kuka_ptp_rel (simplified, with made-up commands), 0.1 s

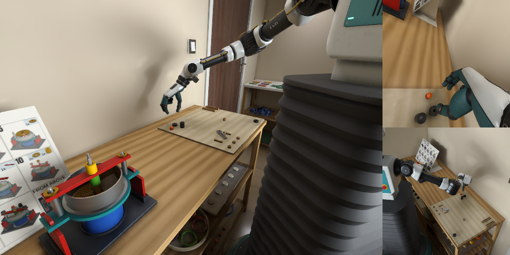R joints -18 68 84 84 -34 -23, 366 -582 112, 1 1 -100, 99 12 1, 41, tips 15 19 124, 23 75 126, 6 75 126, -10 40 66, -22 39 59. Torso joints 455. Base. Camera 554 303 425, -29 -86 -41, -95 31 2

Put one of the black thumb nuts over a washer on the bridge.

PTP_REL {A1 1.85, A2 -1.88, A3 -3.19, A4 0.76, A5 -0.89, A6 -3.74}
GRIP(41.6)
